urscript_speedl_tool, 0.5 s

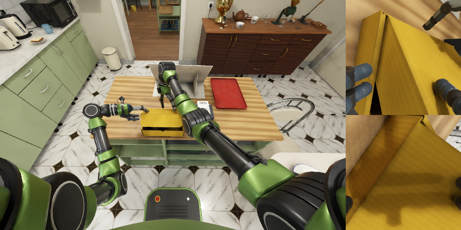R -26 627 509, 23 80 -55, 63 -55 -54, 115, tips 0 -67 145, 12 65 147, -12 65 146. L -183 598 432, 60 74 31, 76 -65 6, 69, tips 0 44 145, 12 -43 147, -12 -42 146. Base. Head 0 54. Camera 745, 0 81 58, 100 0 0

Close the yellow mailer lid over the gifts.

speedl(in_tool([0.000, -0.002, 0.003, -0.01, -0.01, 0.00]), a=5) # right
rq_move(22) # right
set_thumb([0.000, 0.000, 0.000]) # right
set_index([0.000, 0.000, 0.000]) # right
set_middle([0.000, 0.000, 0.000]) # right
speedl(in_tool([0.001, 0.001, -0.002, 0.00, 0.00, 0.00]), a=5) # left
rq_move(118) # left
set_thumb([0.000, 0.000, 0.000]) # left
set_index([0.000, 0.000, 0.000]) # left
set_middle([0.000, 0.000, 0.000]) # left
set_base([0.000, 0.000, 0.000])
set_head([0.00, 0.00])
